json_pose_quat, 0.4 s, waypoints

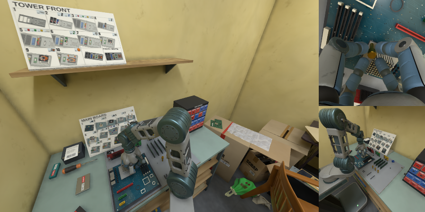R 442 62 90, 0 0 -100, 34 94 0, 24, tips 0 -21 158, 21 0 158, 0 21 158, -21 0 157. Base. Camera 19 118 739, 76 -44 -48, -50 -87 0
{"arm": {"position": [0.442, 0.062, 0.090], "rotation": [0.000, -0.172, -0.985, -0.001], "gripper": 0.024, "thumb": [0.000, -0.021, 0.158], "index": [0.021, 0.000, 0.158], "middle": [0.000, 0.021, 0.158], "ring": [-0.021, 0.000, 0.157]}, "base": [0.000, 0.000, 0.000]}

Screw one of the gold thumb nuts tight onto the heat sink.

{"arm": {"position": [0.442, 0.061, 0.090], "rotation": [0.001, 0.308, -0.951, -0.001], "gripper": 0.023, "thumb": [0.000, -0.021, 0.157], "middle": [0.000, 0.021, 0.157]}}
